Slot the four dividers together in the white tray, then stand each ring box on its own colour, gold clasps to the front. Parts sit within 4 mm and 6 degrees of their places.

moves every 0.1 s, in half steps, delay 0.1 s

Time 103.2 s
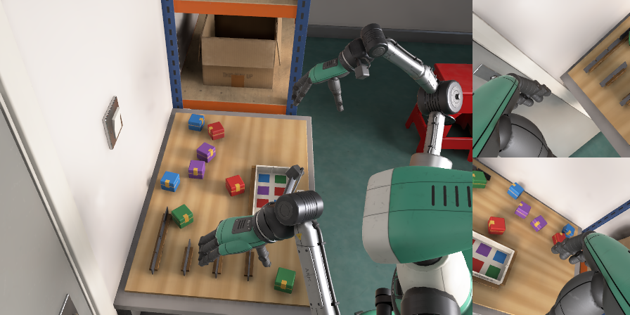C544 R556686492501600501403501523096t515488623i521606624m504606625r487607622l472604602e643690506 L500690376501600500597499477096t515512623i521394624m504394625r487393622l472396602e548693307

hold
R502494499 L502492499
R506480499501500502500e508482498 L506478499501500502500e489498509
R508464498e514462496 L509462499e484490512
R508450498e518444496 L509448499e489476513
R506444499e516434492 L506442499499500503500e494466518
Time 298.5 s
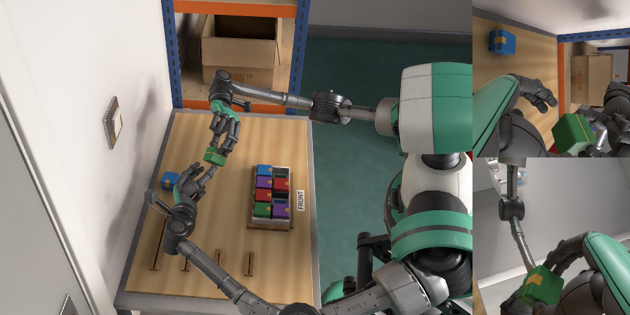C544 R490700464467555423552443436039t515518624i524573626m506573625r490542557l478541551e569710520 L480709452562480576556443440060t515491624i524416626m506416626r490460566l479461559e533712350

R568514538529512471500 L491492485456500567500
R588528540540518462500e578486577 L497486495450504575500e489424481
R596538538547522457500 L499488498448506576500
R596542535551526457500 L498490497448510576500
R597546532554528458500 L501492497446514573500
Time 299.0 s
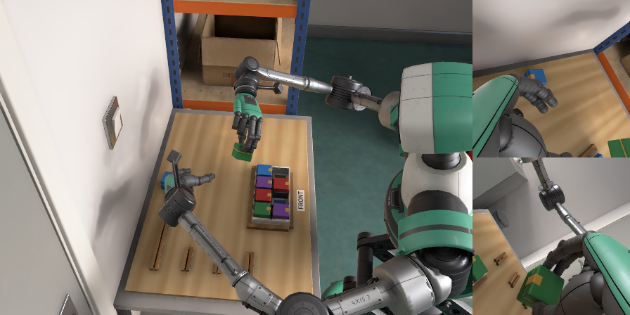C544 R510707475477584450526456414039t515518624i524573626m506573625r490542557l478541551e584707535 L477710448556547568583465457060t515491624i524416626m506416626r490460566l479461559e530696345

R596548530553530460500 L499492498446518568500
R593550530552528466500 L501494502448518565500e494442518
R577558526544524473500 L502496503459516548500
R555566518533518482500 L503498501474510530500
R529562508518510491500 L500500500487504513500
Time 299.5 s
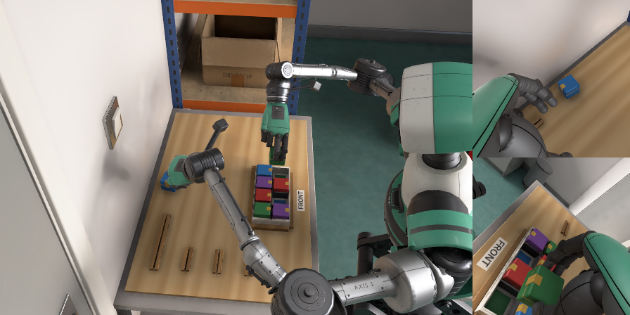C544 R533722484498600495495495400039t515518624i524573626m506573625r490542557l478541551e602700546 L476711446525592531588492453060t515491624i524416626m506416626r490460566l479461559e529682348

R508544502507502496500
R500522500
hold
Ri498493498r500501499l500501499 L502500499
hold
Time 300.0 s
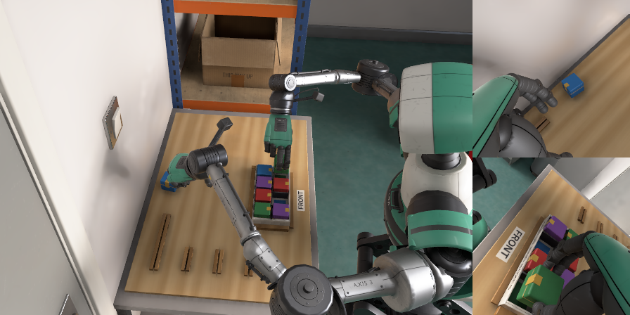C544 R535731485500600500492500400039t515518624i524573626m506573625r490542557l478541551e605701547 L476711446522593528588493452060t515491624i524416626m506416626r490460566l479461559e529681349

hold
hold
R502506499
R503512498e507494503
R503520498501500502500
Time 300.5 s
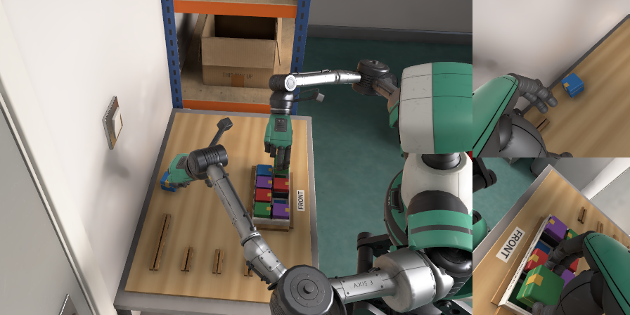C544 R536731485500600500492500400039t515518624i523573625m506573625r490543556l478542550e605701547 L476711446523593528588493452060t515491624i524416626m506416626r490460566l479461559e529681349

R502522499
R502526499
R500524500
R500520500
R500514500
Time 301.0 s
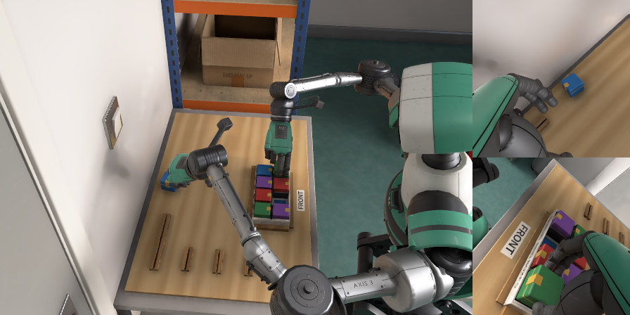C544 R536737485500600501492501400039t515518624i523573625m506573625r490543556l478542550e607701547 L476711446523593528588493452060t515491624i524416626m506416626r490460566l479461559e529681349

R500508500
hold
hold
R501500502t500509499i500495500m500496499
Rt500503500i500498500m500499500
R501498502500500500500t500499500i500501500m500501500
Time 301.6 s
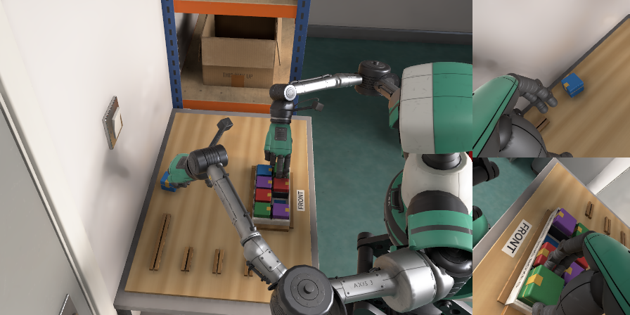C544 R536738485499600500492500400040t515518624i523573625m506573625r490543556l478542550e607702547 L476711446523593528588493452060t515491624i524416626m506416626r490460566l479461559e529681349

Rt500499500
Rt500499500i500502500m500502500
Rt500498500i500503500m500503500
Rt500495500i500507500m500507500r500499501l500499501
R501496497t500493500i500511500m500509500r500499502l501497503
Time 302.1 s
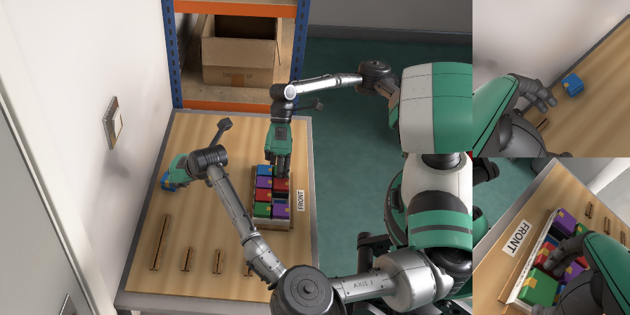C544 R536738485500600500492500400046t515515625i523575625m506576625r490543556l478542550e607701547 L476711446523593528588493452060t515491624i524416626m506416626r490460566l479461559e529681349

R501486497t500495500i500508500r500498506l501497505
R500472500r500499504l501498506
R500456500
R500450500i501500500r500498503l500500503
R502464499r500498503
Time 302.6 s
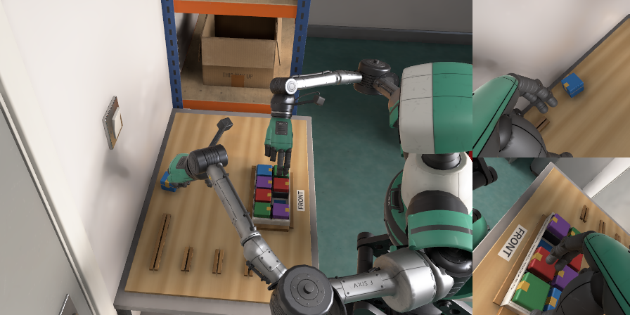C544 R536732485499600500492500400060t515509625i523585625m506584625r490541561l479539557e607700547 L476711446523593528588493452060t515491624i524416626m506416626r490460566l479461559e529681349

Rr500499503l500500502
hold
R500500500r500501501l501500501
R497500499500502500500t500502500i500498500m500498500r500501502 L501500497
R483498499500510500500t500504500r500501501 L504498488
R463498497500524500500t500501500 L510498475
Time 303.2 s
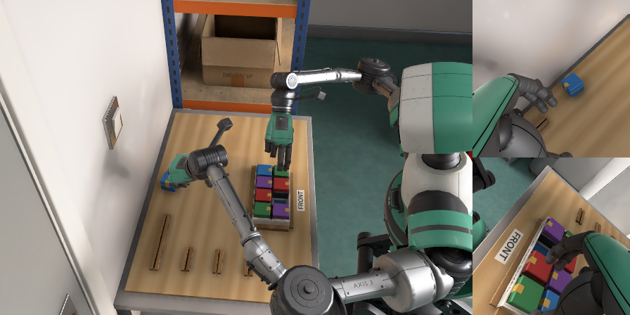C544 R535729485500600500491500400058t515510625i524584625m506583625r490540565l479539559e606700547 L476711446523593528588493452060t515491624i524416626m506416626r490460566l479461559e529681348

R427500496500546500500t500503500i500498500m500498500 L516498450
R394500492500566500500t500499500i500499500m501500500 L523500427
R374498490500576500500r500500501e440500478 L526498416
R369498489500582500500t500499500m500501500 L528498419e539498427
R367498490501584502500 L522498440e534496444
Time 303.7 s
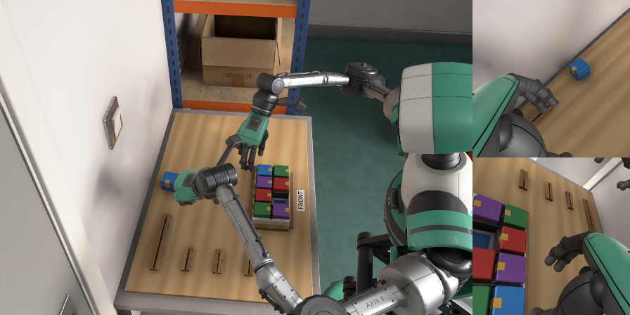C544 R512729483501600500445501417056t515511625i524582625m507582625r490540566l479539559e596701544 L481711430522593528588494453060t515491624i524416626m506416626r490460566l479461559e534682335

R367498490501584502500 L514498461e521500469
R367498493502584503500 L507500481
R365500491502584503500
R367498490502584503500
R369500489501582502500
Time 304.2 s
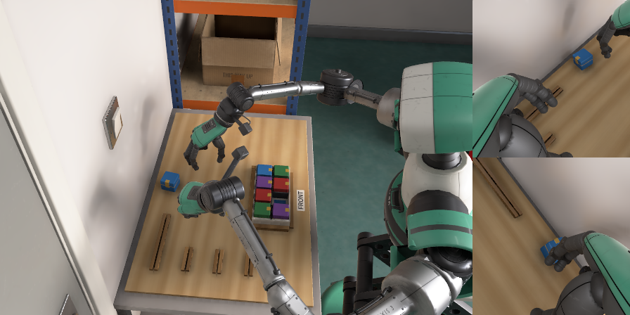C544 R478729480501600500403501476056t515511625i524582625m506582625r490540566l479539559e575698530 L484711423522593528588493452060t515491624i524416626m506416626r490460566l479461559e539682327

R382510490502574503500
R403522491502562503500
R441530496502540503500
R477532500
R497524502501504502500
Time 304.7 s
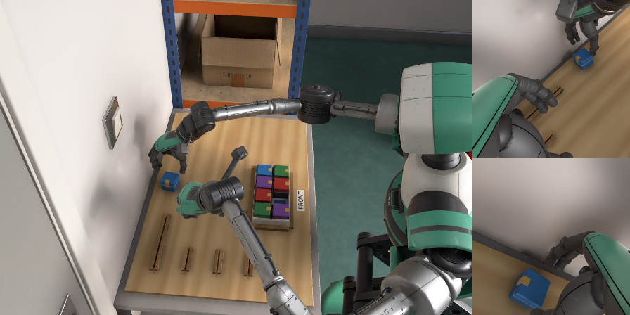C544 R454733478501600499404501527056t515511625i524582625m506582625r490540566l479539559e556694504 L484711423523593528588493452060t515491624i524416626m506416626r490460566l479461559e539682327

hold
hold
hold
R496510500500502500500t500502500i500497500m500497500
R492524502t500505500i500495500m500495500
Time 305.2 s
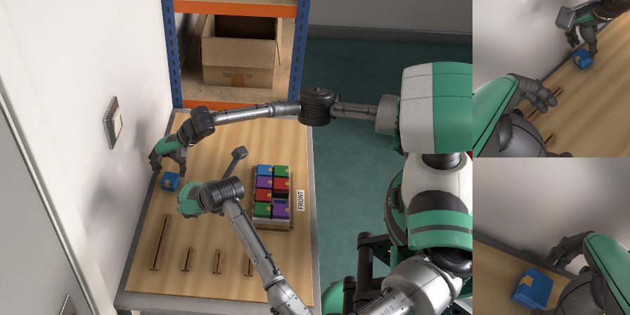C544 R453735478500600500404500527056t515511625i524582625m506582625r490540566l479539559e556696504 L484710423523593528588493452060t515491624i524416626m506416626r490460566l479461559e539682327

R495534503i500495500
R498532501t500504500i500495500m500495500
R500520500t500504500i500495500m500495500
R502506499t500504500i500495500m500495500
Rt500504500i500495500m500495500
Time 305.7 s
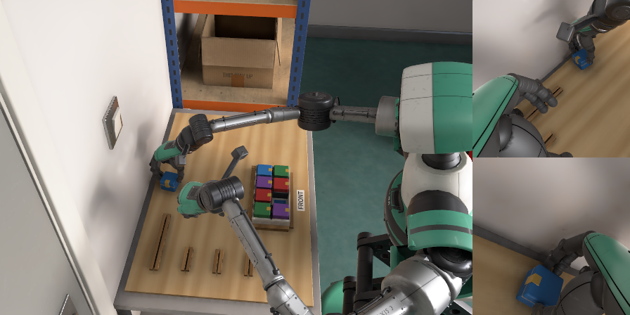C544 R452742479500600500404500528043t515517625i524574625m506575625r490540566l479539559e556698502 L484711423523593528588493452060t515491624i524416626m506416626r490460566l479461559e539682327

Rt500501500i500499500m500499500
Rt501506499i499498499m500499499r500500499l500500499
Rt501511498i499497499m500497499r500500497l500500497
Rt501513498i499495499m500495499l501500497
R500498500t500511498m500495499r500500497
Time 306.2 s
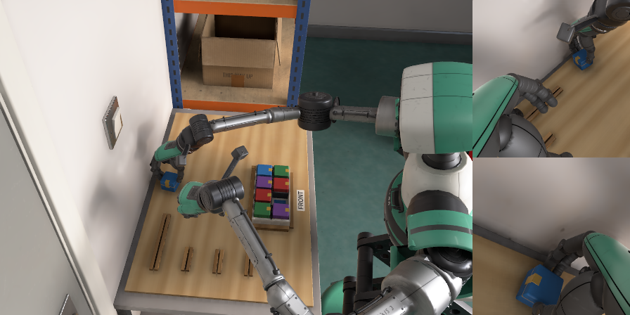C544 R452742479500600500404500528040t515519624i524574625m506574625r490540564l479539558e556699502 L484711423523593528588493452060t515491624i524416626m506416626r490460566l479461559e539682327

R503484501t500511498i500493499m500493498r500500497l501501497
R511466498500494500500e504484518
R539446490500476500500r500500497e520484556
R571438482500454500500t501512498i499494499m500494499r500500497l500500498
R601444478500434500500
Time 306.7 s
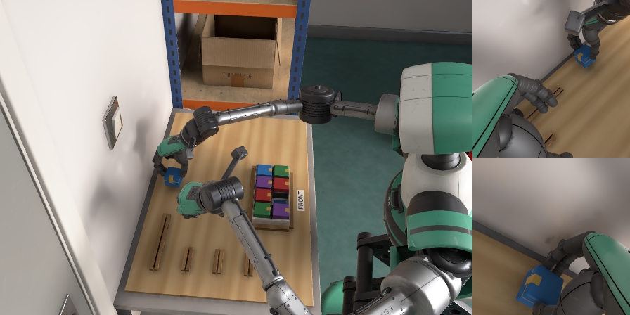C544 R457735477500600500402500518040t515518624i524573625m506573625r490540560l479540554e558696507 L484711423523593528588493452060t515491624i524416626m506416626r490460566l479461559e539682327

R620458474500424500500r500501497l500500498
R629476470499418498500e574514586
R633488468499414498500e572512571 L500500500
R635494467499414498500r499501499l500501499e569512559
R635498467499414498500e561514547
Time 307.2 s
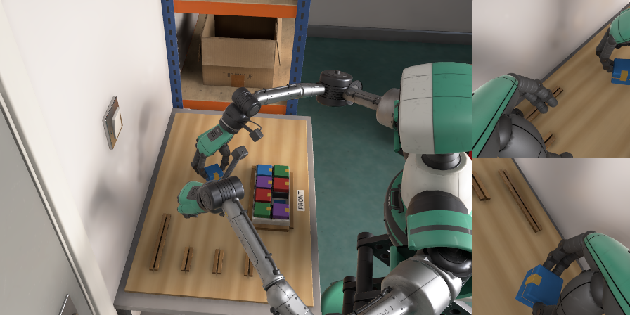C544 R489727471499600501413500451040t515518624i524573625m507573625r490541557l479540552e574699530 L484710423523593528588493452060t515491624i524416626m506416626r490460566l479461559e539682327

R635500467499414498500e554514538
R633502468498414497500r500502499l500501499e546512528
R629510470498416497500
R620514471499422498500
R591514477499440498500
